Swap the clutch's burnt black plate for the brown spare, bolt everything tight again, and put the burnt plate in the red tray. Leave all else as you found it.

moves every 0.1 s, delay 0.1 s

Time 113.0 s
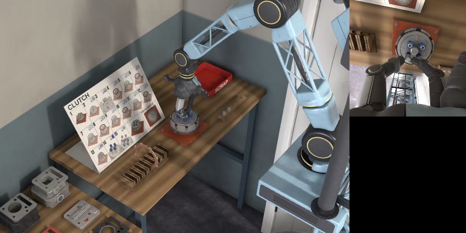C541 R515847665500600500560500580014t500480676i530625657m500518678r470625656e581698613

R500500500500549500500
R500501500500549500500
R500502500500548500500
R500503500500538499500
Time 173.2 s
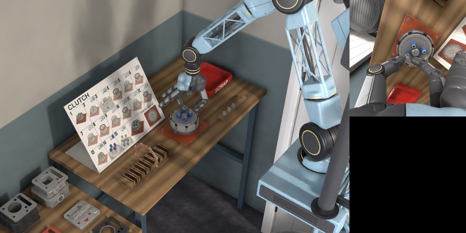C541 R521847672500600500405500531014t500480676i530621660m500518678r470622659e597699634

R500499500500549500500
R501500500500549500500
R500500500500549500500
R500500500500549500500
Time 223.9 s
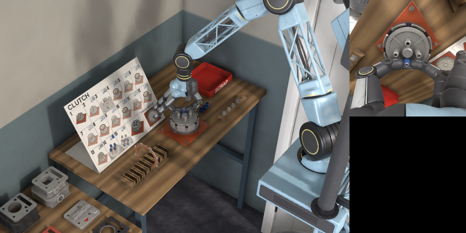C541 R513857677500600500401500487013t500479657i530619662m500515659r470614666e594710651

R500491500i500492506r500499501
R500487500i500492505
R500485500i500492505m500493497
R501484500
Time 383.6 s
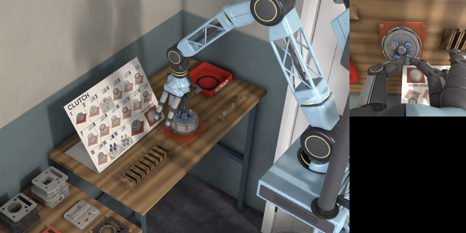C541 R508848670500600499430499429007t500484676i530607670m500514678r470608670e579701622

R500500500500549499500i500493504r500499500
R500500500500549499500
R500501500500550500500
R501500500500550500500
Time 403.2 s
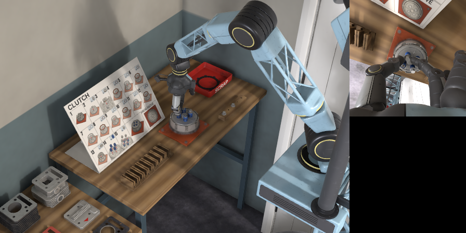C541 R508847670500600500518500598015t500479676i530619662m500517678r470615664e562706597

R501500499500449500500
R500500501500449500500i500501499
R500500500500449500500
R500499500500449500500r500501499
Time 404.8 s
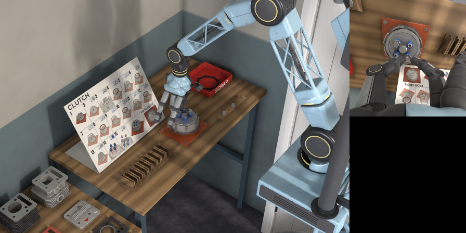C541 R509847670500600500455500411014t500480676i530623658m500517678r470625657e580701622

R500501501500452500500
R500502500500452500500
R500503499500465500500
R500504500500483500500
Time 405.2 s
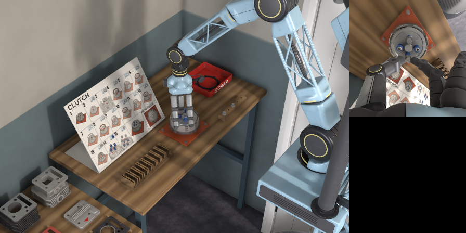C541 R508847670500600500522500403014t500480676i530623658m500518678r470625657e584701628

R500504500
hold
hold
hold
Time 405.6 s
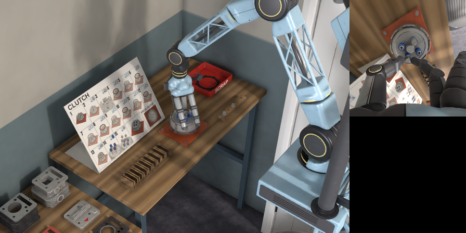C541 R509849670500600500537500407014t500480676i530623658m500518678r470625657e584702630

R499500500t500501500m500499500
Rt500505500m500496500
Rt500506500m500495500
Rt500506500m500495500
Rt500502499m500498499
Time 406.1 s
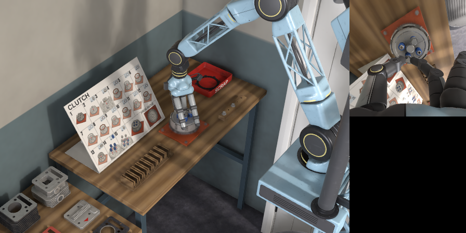C541 R508849670500600500536500407010t500483677i530623658m500516679r470625657e584702630

R500500500500504500500t500504498i500500499m500493497r500497502
R500501499500521500500t500508496i500496503m500487494r500493506
R500501499500539500500t500510495i500492506m500484493r500493506
R500500500500549500500i500492506m500485494r500492506
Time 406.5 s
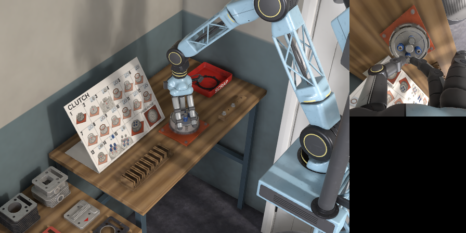C541 R508849670500600500519500402007t500484676i530618663m500514678r470621660e583702629

R500500500500551500500t500510496i500495504r500492506e489499482
R500500500500551500500i500498501r500492506
R500500499500551500500r500492505
R500500500500551500500i500499500r500492505
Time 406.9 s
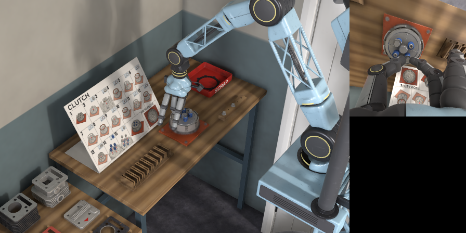C541 R508849670500600500449500414007t500484676i530609670m500514677r470612667e579701622

R500500500500551500500i500495503r500492505
R500500500500552500500i500493504r500492505
R501500500500552500500i500493504r500492505e488501482
R500500499500551500500
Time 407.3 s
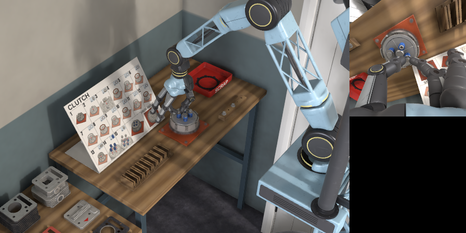C541 R508849670500600500405500470007t500484676i530604672m500514677r470602673e575702617

R500500499500551499500i500496502r500496502
R500500500500551499500
R500500500500551500500
R500500499500551500500i500497501r500499500
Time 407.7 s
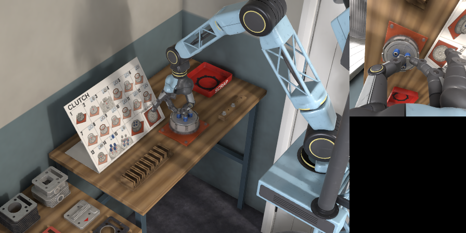C541 R508849670500600500409500541007t500484676i530600674m500514678r470597676e570702610

R500500500500551500500
R500500500500551500500i500497501r500498500e485506481
R500500500500551500500i500497501
R500500500500551500500
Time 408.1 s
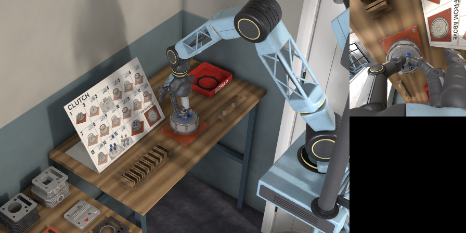C541 R508849670500600500459500591007t500484676i530596676m500514678r470595676e566704603

R500500500499551500500
R500500500499551500500
R500501500500551499500
R500500500500551499500e483511478
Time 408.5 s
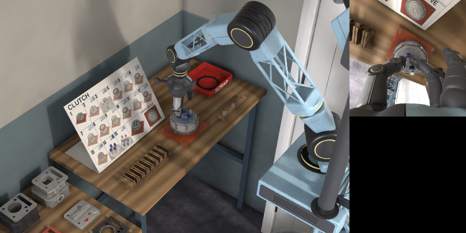C541 R508849670500600500530500596007t500484676i530594676m500514678r470595676e560707596

R500501500500552500500
R500501500500552500500
R500500500500551500500
R500501500500551500500
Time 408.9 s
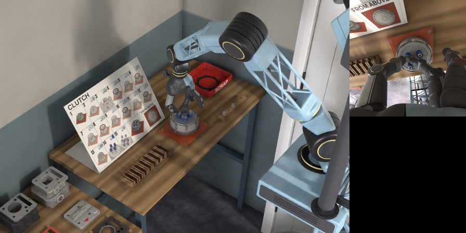C541 R508849670500600500586500551007t500484676i530594676m500514678r470595676e554711588

R500501500500551500500e481517479
R500500501500545500500
R500500501500527500500
hold
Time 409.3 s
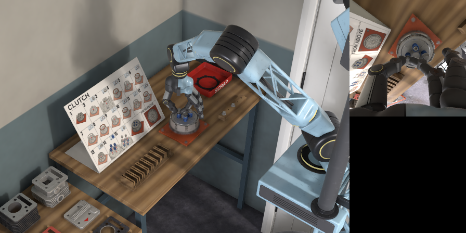C541 R508848670500600500599500487007t500484676i530594676m500514678r470595676e547717580

hold
R500499500t500509496m500488495
R501498500t500504498m500494498
R501496501t500499500m500499500
R500494501500497500500m500501500
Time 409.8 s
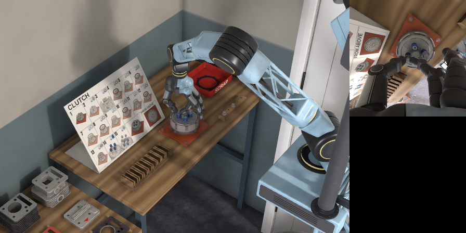C541 R508848670500600500599500485007t500484676i530594676m500514678r470595676e546718579

R500495500500480500500
R500498500500461500500t500499500m500501500
R501500500500450500500t500497500i500502499m500502500r500502499
R500500500500449500500i500507497m500502500r500507497
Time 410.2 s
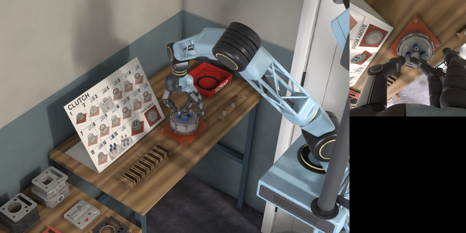C541 R508847670500600500599500511009t500483676i530594676m500515678r470595676e549714582

R500500499500449500500i500515492m500502500r500514493e515488518
R500500500500449500500i500517490r500516491
R500500500500449500500i500516490m500501500r500516490
R500500500500449500500i500514490r500514490
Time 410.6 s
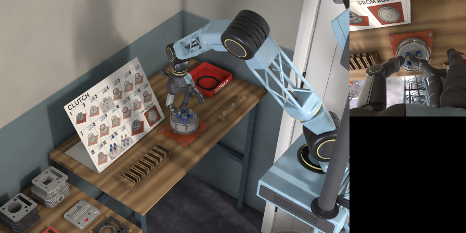C541 R508847670500600500567500574014t500480676i530607670m500517678r470606670e556709590

R500499500500449500500i500511492r500511492
R501499500500449500500i500509493r500509493
R501499500499449500500e514493517
R501500500499449500500
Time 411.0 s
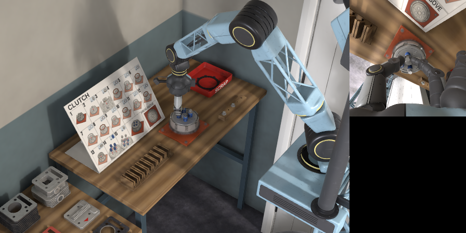C541 R508847670500600501500499600014t500480676i530622659m500518678r470621660e562705598

R499500500500449501500
R500500500500449501500r500501499
R501500500500449500500
R500500500500449500500
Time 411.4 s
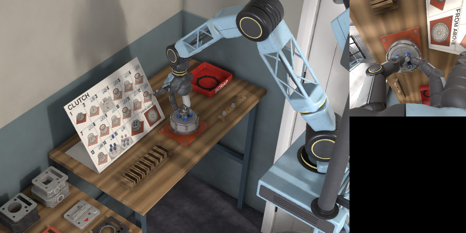C541 R508847670500600500434500575014t500480676i530625657m500518678r470624657e568703605

R500499500500449500500e510497514
R500499500500449500500
R500500500500449500500
R500500500500449500500
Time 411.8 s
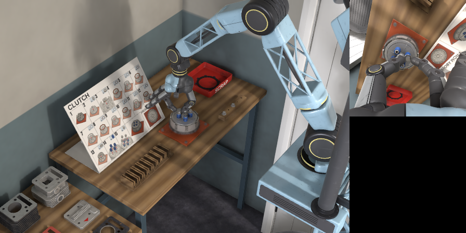C541 R508847670500600500401500512014t500480676i530625657m500518678r470625657e572701611

R501500500500450500500
R500500500500451500500
R500500500500451500500
R500500500500451500500e508500512
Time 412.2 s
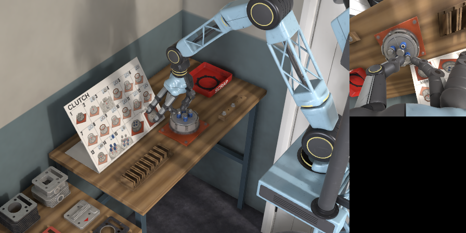C541 R508847670500600500417500444014t500480676i530625657m500518678r470625657e577701617

R500500500500451500500
R500500500500451500500
R500500501500451500500
R500500501500452500500
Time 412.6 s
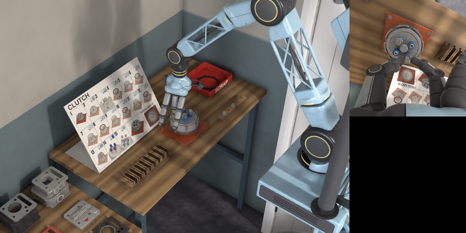C541 R508847670500600500473500404014t500480676i530625657m500518678r470625657e581701622

R500501500500453500500
R500503500500467500500
R500505500500485500500
R500504499
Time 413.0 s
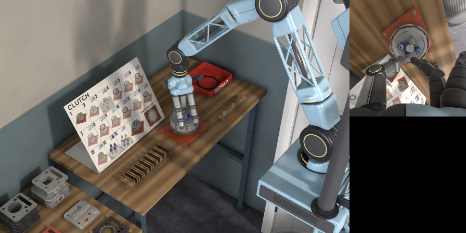C541 R508848670500600500534500406014t500480676i530625657m500518678r470625657e584701628

R500502499
hold
hold
hold
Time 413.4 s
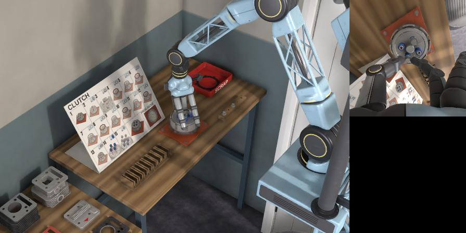C541 R508849670500600500536500407014t500480676i530625657m500518678r470625657e584702629

Rt500503500m500497500
R500500500t500505500m500495500
Rt500505500
Rt500502500m500499500
Rt500506497i500499501m500490495r500497502
R500501500499503500500t500513494i500495504m500479490r500493506
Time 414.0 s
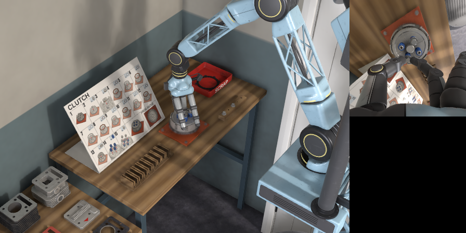C541 R508849670500600500536500407010t500483676i530625657m500516679r470625657e584702629

R500501500499519500500t500518491i500491507m500471485r500493506
R500500500500537500500i500492507m500473487r500492506e490499486
R500500500500548500500i500492506r500492506
R500501500500550500500t500518492i500492506r500492506
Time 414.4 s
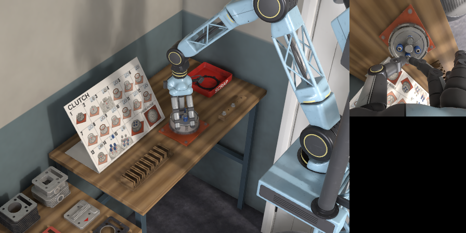C541 R508849670500600499512499401004t500484675i530617663m500512676r470618663e582702627

R500501500500550500500i500492506m500476489r500492505
R500501500500549500500i500492505r500492505
R500501500500549500500r500492505
R500501500500549499500i500497501r500492505
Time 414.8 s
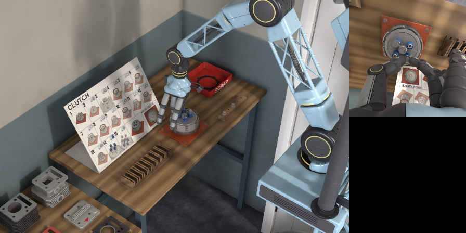C541 R508849670499600500444499417005t500484675i530609670m500512677r470608669e578701621

R501501500500550499500i500496502r500492505e487502482
R501501500500550500500i500494503r500494503
R501501500500549500500i500493504m500475488
R501501500500550499500
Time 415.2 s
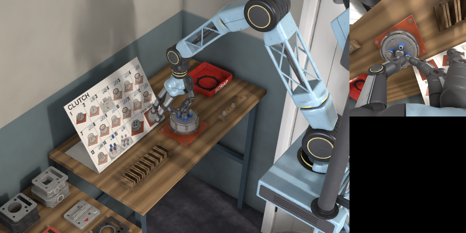C541 R508849670499600500404499473006t500484675i530603673m500513677r470599675e574702614

R500501500500551499500i500496502r500497501
R500501500500551500500
R500501500500551500500e486504482
R500501499500552500500
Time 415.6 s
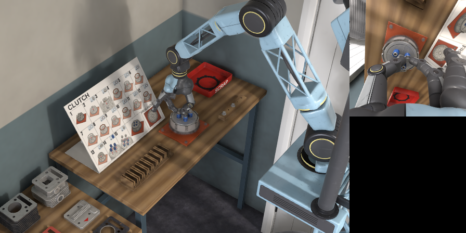C541 R508849670500600500409500543005t500484675i530597676m500513677r470596676e570703608

R500501499500552499500
R500501499500552500500i500498500
R500501499499551500500
R500501499499551500500e484508481
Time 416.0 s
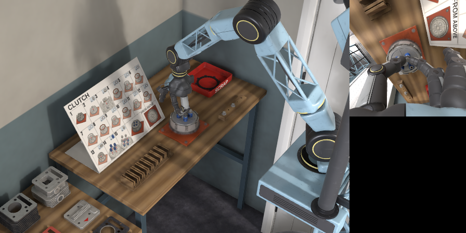C541 R508849670500600501461499592005t500484675i530596676m500513677r470595676e564705601

R500501500499552499500
R500501499500552499500
R500501499500541500500
R500501499500521500500
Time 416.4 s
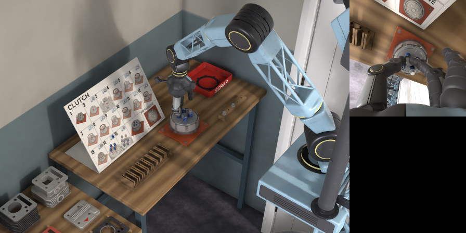C541 R508849670500600500524500597006t500484675i530594676m500513677r470595676e558708594

R499501500500506500500
hold
hold
R500502500500515500500
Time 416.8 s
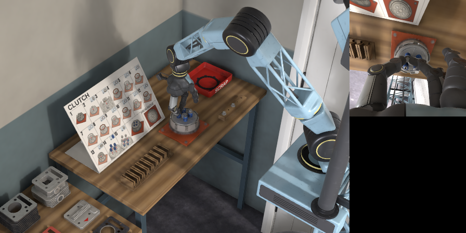C541 R508849670500600500551500586006t500484675i530595676m500513677r470595676e556709592

R500502500500531500500
R500502499500540500500
R500502500499540500500
R500502500499540500500e484514484
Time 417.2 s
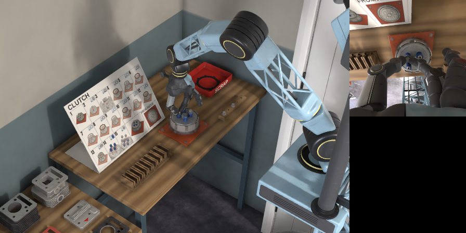C541 R508849670500600500577500564006t500484675i530595676m500513677r470595676e554711588

R500502500500538500500
R499502500500525499500
hold
hold
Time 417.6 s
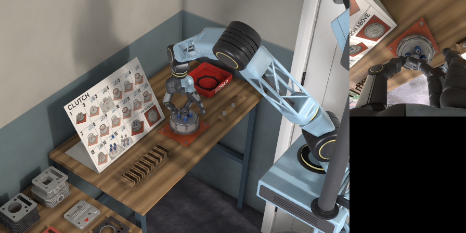C541 R508849670500600500598500521006t500484675i530595676m500513677r470595676e548716582

R500502500
hold
Rt500510496m500487495
Rt500501500m500499500
Rt500499500m500501500
hold
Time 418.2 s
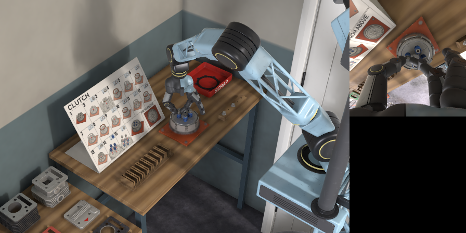C541 R508849670501600500598500519008t500483676i530595676m500515678r470595676e548716582

R500501500t500499500
R500498500t500499500i500502499m500500499r500502499
R500494500t500497500m500502500
R501488500
